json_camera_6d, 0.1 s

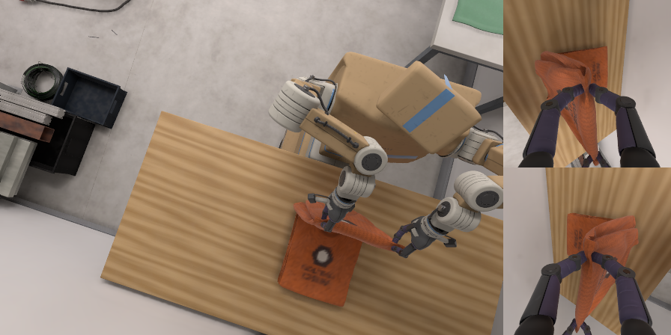R 223 167 859, -11 57 82, 19 -79 58, 1, tips 0 -6 146, 0 12 146. L 439 237 852, -19 54 82, -34 75 -57, 3, tips 0 9 146, 0 -10 147. Base. Camera 1216, 0 -10 -99
{"right": {"position": [0.223, 0.167, 0.859], "rotation": [-0.975, -0.221, 0.020, 0.191, -0.793, 0.579], "gripper": 0.001, "thumb": [0.000, -0.006, 0.146], "index": [0.000, 0.012, 0.146]}, "left": {"position": [0.439, 0.237, 0.852], "rotation": [0.921, 0.388, -0.036, -0.338, 0.749, -0.571], "gripper": 0.003, "thumb": [0.000, 0.009, 0.146], "index": [0.000, -0.010, 0.147]}, "base": [0.000, 0.000, 0.000]}

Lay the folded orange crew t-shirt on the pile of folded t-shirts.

{"right": {"position": [0.216, 0.189, 0.870], "rotation": [-0.975, -0.221, 0.016, 0.187, -0.783, 0.593], "gripper": 0.000, "thumb": [0.000, 0.020, 0.130], "index": [0.000, -0.024, 0.124]}, "left": {"position": [0.433, 0.259, 0.863], "rotation": [0.921, 0.388, -0.035, -0.334, 0.739, -0.586], "gripper": 0.000, "thumb": [0.000, -0.017, 0.131], "index": [0.000, 0.027, 0.123]}, "base": [0.000, 0.000, 0.000]}
